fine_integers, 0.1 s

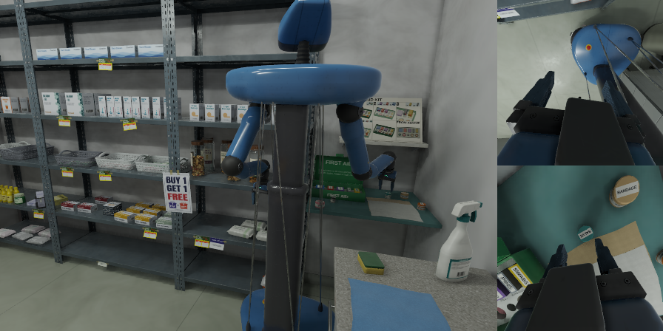R 602 -446 69, 31 -6 -95, -19 -98 0, 56. L 130 210 17, 0 0 -100, -17 -98 0, 94. Base. Camera -1279 -303 594, 90 38 -23, 40 -92 2
60207,-44571,6919,30566,-2978,4903,5555,13003,20978,1673,31292,-2725,5,9400,0,0,0

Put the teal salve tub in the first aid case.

61428,-46000,6389,30781,-1723,4957,5555,12986,20986,1672,31293,-2725,1,9400,-6,-14,-2
